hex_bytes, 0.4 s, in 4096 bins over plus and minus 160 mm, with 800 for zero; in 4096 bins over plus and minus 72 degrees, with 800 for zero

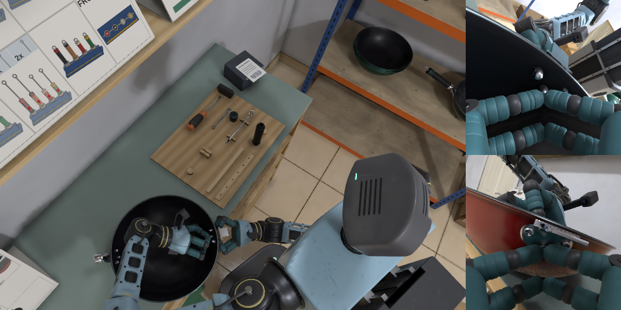R 20 1039 256, -96 -23 -17, -7 -38 92, 0, tips 19 -7 110, 19 8 109, -19 6 111, -19 -7 112. L 21 1034 233, 90 45 0, 34 -67 -66, 0, tips 19 8 109, 19 -7 109, -19 -5 109, -19 7 109. Base. Camera 1090, 8 88 46, 100 -9 0

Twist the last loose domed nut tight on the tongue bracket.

800800800800800800FF0800800800800800800800800800800800800800800800800800800E108008527FE8007A27FB800798804800852804800800800
